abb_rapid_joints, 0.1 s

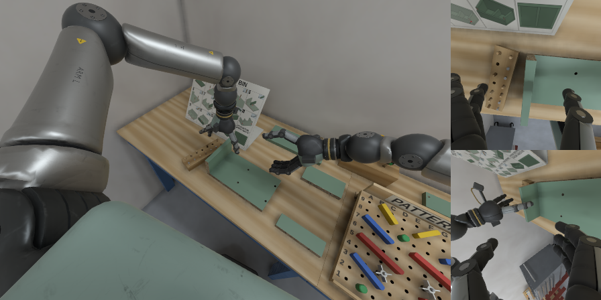R joints 96 45 -108 113 -18 20 -90, 495 42 219, -2 86 -50, -23 -49 -84, 97, tips 0 -58 145, 23 57 147, 0 57 147, -23 57 147. L joints 113 36 -125 100 -69 13 -131, 546 247 120, 0 6 -100, -21 -98 -6, 126, tips 0 74 145, 23 -102 129, 0 -73 147, -23 -102 129. Torso joints 716. Base. Camera 125 33 638, 57 27 -77, 43 -90 0
T_ROB_R: MoveAbsJ [96.3,44.7,-108.4,112.5,-18.3,20.4,-90.3], vmax, fine, tool0;
T_ROB_R: g_MoveTo 97.1;
T_ROB_R: Set_thumb [0.0,-58.3,144.9];
T_ROB_R: Set_index [23.0,56.9,146.6];
T_ROB_R: Set_middle [0.0,56.5,146.8];
T_ROB_R: Set_ring [-23.0,56.5,146.7];
T_ROB_L: MoveAbsJ [113.2,35.7,-125.2,99.9,-68.8,13.0,-131.1], vmax, fine, tool0;
T_ROB_L: g_MoveTo 126.1;
T_ROB_L: Set_thumb [0.0,74.3,145.4];
T_ROB_L: Set_index [23.0,-102.4,129.3];
T_ROB_L: Set_middle [0.0,-73.4,146.8];
T_ROB_L: Set_ring [-23.0,-102.4,129.3];
Set_torso [716.2];
Set_base [0.0,0.0,0.0];

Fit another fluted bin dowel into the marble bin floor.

T_ROB_R: MoveAbsJ [97.2,48.8,-108.9,113.4,-19.4,23.1,-92.1], vmax, fine, tool0;
T_ROB_R: g_MoveTo 97.8;
T_ROB_R: Set_thumb [0.0,-59.4,144.8];
T_ROB_R: Set_index [23.0,57.3,146.6];
T_ROB_R: Set_middle [0.0,56.9,146.7];
T_ROB_R: Set_ring [-23.0,56.9,146.6];
T_ROB_L: MoveAbsJ [113.9,35.9,-124.8,100.1,-69.7,13.6,-130.2], vmax, fine, tool0;
T_ROB_L: g_MoveTo 118.0;
T_ROB_L: Set_thumb [0.0,67.3,145.4];
T_ROB_L: Set_index [23.0,-103.0,129.1];
T_ROB_L: Set_middle [0.0,-65.4,146.8];
T_ROB_L: Set_ring [-23.0,-102.8,128.8];
Set_base [0.2,0.0,0.0];
